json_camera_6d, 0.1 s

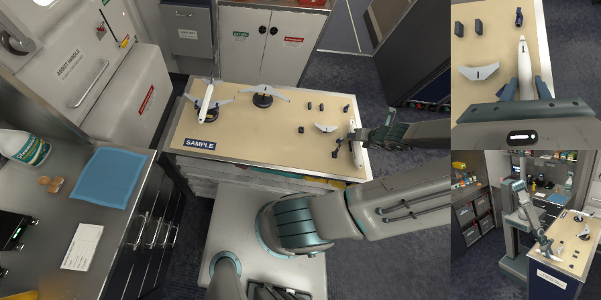R 548 -56 761, 9 -7 99, 98 16 -8, 39. Base. Camera 689, 0 -46 -89
{"arm": {"position": [0.548, -0.056, 0.761], "rotation": [0.154, -0.984, -0.086, 0.984, 0.161, -0.077], "gripper": 0.039}, "base": [0.000, 0.000, 0.000]}

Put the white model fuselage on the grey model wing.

{"arm": {"position": [0.548, -0.056, 0.760], "rotation": [0.155, -0.984, -0.086, 0.984, 0.161, -0.077], "gripper": 0.000}, "base": [0.000, 0.000, 0.000]}
